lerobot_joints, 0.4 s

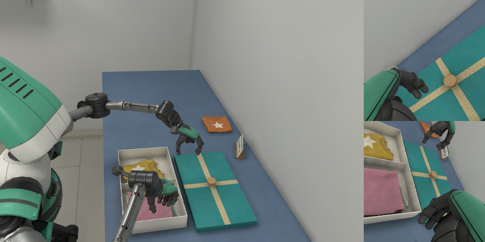R joints 107 59 -82 125 90 -64 18, 442 -81 215, 1 0 -100, 64 77 1, 28, tips 15 25 124, 21 68 125, 4 68 125, -12 68 122, -27 70 110. L joints 92 52 -71 96 62 -77 44, 616 221 185, -1 0 -100, -100 -1 1, 63, tips 15 -9 124, 24 -88 126, 6 -86 125, -10 -40 66, -21 -39 60. Torso joints 209. Base. Camera 310 -812 990, 21 83 -52, 98 -21 7
{"right_j1.pos": 106.7, "right_j2.pos": 59.0, "right_j3.pos": -81.9, "right_j4.pos": 124.7, "right_j5.pos": 89.7, "right_j6.pos": -63.8, "right_j7.pos": 18.4, "right_grip.pos": 29, "right_thumb_x.pos": 15.1, "right_thumb_y.pos": 25.3, "right_thumb_z.pos": 124.2, "right_index_x.pos": 21.2, "right_index_y.pos": 68.2, "right_index_z.pos": 125.1, "right_middle_x.pos": 4.1, "right_middle_y.pos": 67.8, "right_middle_z.pos": 125.1, "right_ring_x.pos": -12.1, "right_ring_y.pos": 68.3, "right_ring_z.pos": 122.0, "right_little_x.pos": -27.4, "right_little_y.pos": 70.3, "right_little_z.pos": 109.6, "left_j1.pos": 92.1, "left_j2.pos": 51.8, "left_j3.pos": -71.1, "left_j4.pos": 96.3, "left_j5.pos": 61.6, "left_j6.pos": -76.7, "left_j7.pos": 43.9, "left_grip.pos": 66, "left_thumb_x.pos": 14.9, "left_thumb_y.pos": -8.7, "left_thumb_z.pos": 124.3, "left_index_x.pos": 23.7, "left_index_y.pos": -87.8, "left_index_z.pos": 125.5, "left_middle_x.pos": 6.0, "left_middle_y.pos": -86.4, "left_middle_z.pos": 125.3, "left_ring_x.pos": -9.8, "left_ring_y.pos": -40.0, "left_ring_z.pos": 66.0, "left_little_x.pos": -21.2, "left_little_y.pos": -38.8, "left_little_z.pos": 59.7, "t1.pos": 208.8, "forward.pos": 0.0, "left.pos": 0.0, "turn_left.pos": 0.0}

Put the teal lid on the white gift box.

{"right_j1.pos": 106.9, "right_j2.pos": 59.0, "right_j3.pos": -81.8, "right_j4.pos": 124.7, "right_j5.pos": 89.8, "right_j6.pos": -63.9, "right_j7.pos": 18.5, "right_grip.pos": 29, "right_thumb_x.pos": 14.9, "right_thumb_y.pos": 25.1, "right_thumb_z.pos": 124.3, "right_index_x.pos": 21.3, "right_index_y.pos": 68.7, "right_index_z.pos": 125.0, "right_middle_x.pos": 4.1, "right_middle_y.pos": 67.7, "right_middle_z.pos": 125.1, "right_ring_x.pos": -12.1, "right_ring_y.pos": 68.3, "right_ring_z.pos": 121.9, "right_little_x.pos": -27.5, "right_little_y.pos": 69.8, "right_little_z.pos": 109.3, "left_j1.pos": 91.0, "left_j2.pos": 42.8, "left_j3.pos": -74.7, "left_j4.pos": 82.4, "left_j5.pos": 58.7, "left_j6.pos": -69.8, "left_j7.pos": 41.3, "left_grip.pos": 58, "left_thumb_x.pos": 14.9, "left_thumb_y.pos": -15.5, "left_thumb_z.pos": 124.4, "left_index_x.pos": 23.6, "left_index_y.pos": -82.2, "left_index_z.pos": 125.5, "left_middle_x.pos": 6.5, "left_middle_y.pos": -83.5, "left_middle_z.pos": 125.3, "left_ring_x.pos": -9.8, "left_ring_y.pos": -40.0, "left_ring_z.pos": 64.9, "left_little_x.pos": -21.3, "left_little_y.pos": -38.8, "left_little_z.pos": 58.6, "t1.pos": 207.8, "forward.pos": 0.0, "left.pos": 0.0, "turn_left.pos": 0.0}
